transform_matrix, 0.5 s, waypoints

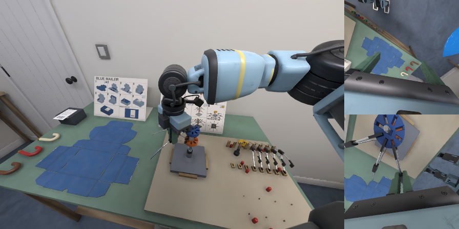R 460 -81 1047, -1 1 -100, -92 -38 1, 8. L 370 466 1291, 0 0 -100, 0 100 0, 110. Base. Head -12 36. Camera 187 -19 1356, 79 -17 -59, -21 -98 0
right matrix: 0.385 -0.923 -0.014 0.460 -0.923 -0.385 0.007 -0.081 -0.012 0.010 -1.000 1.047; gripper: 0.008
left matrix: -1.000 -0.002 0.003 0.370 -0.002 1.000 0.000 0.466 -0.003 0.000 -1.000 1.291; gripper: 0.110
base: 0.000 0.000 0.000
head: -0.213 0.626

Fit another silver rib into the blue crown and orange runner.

right matrix: 0.386 -0.923 -0.008 0.463 -0.923 -0.386 0.002 -0.088 -0.005 0.007 -1.000 1.046; gripper: 0.000
left matrix: -1.000 -0.002 0.003 0.370 -0.002 1.000 0.000 0.467 -0.003 0.000 -1.000 1.291
